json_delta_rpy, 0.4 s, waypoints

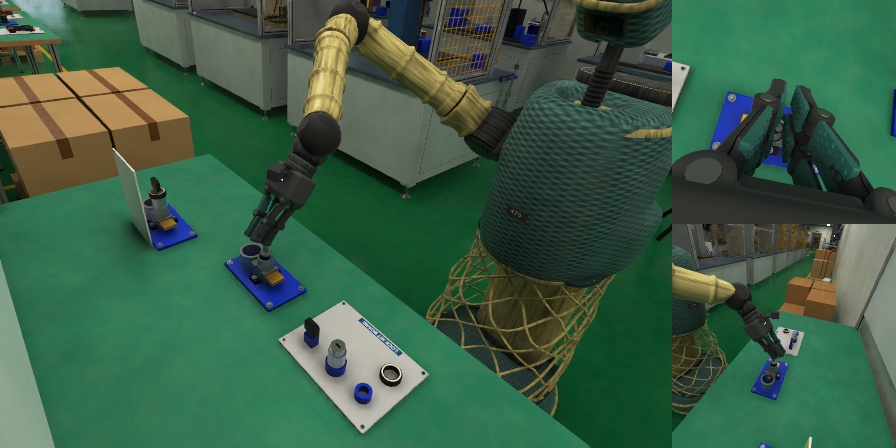R 844 -174 136, 62 8 -78, 12 -99 0, 9. Camera 1108 431 616, -49 -66 -57, -83 56 7

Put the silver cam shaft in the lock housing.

{"arm": {"position": {"x": -0.7, "y": -0.7, "z": -21.5}, "rotation": {"roll": -0.6, "pitch": -0.8, "yaw": 0.2}, "grip": 0.00}}
